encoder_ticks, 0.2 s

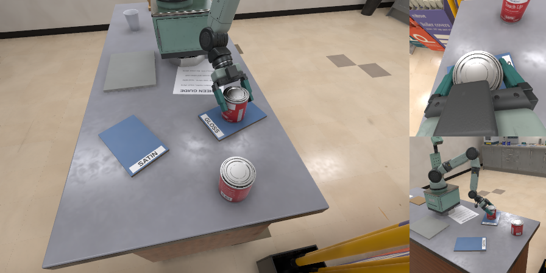R joints -34 59 -18 130 -4 -58 18, 473 119 1010, 73 23 -64, 30 -95 0, 94. Camera 933 -80 1449, -61 11 -79, 19 98 0
1657,2719,1848,3528,1999,1393,2258,94

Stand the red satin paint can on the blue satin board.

1657,2672,1843,3548,1984,1419,2257,94
